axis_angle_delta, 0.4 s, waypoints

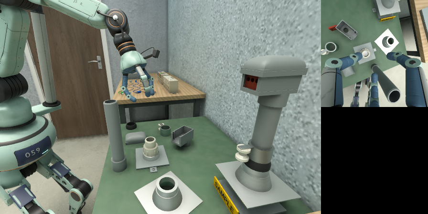R 563 136 277, 40 -11 -91, -21 -98 2, 66, tips 0 -41 146, 35 20 147, -35 20 147. Base. Camera 821 -310 418, -38 86 -35, 92 40 -2

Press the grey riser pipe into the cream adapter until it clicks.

position: -4.1 -4.4 6.7; rotation: -0.65 0.09 0.75 25.8; gripper: 6.6; thumb: 0.0 0.0 0.0; index: 0.0 0.0 0.0; middle: -0.1 0.0 0.0
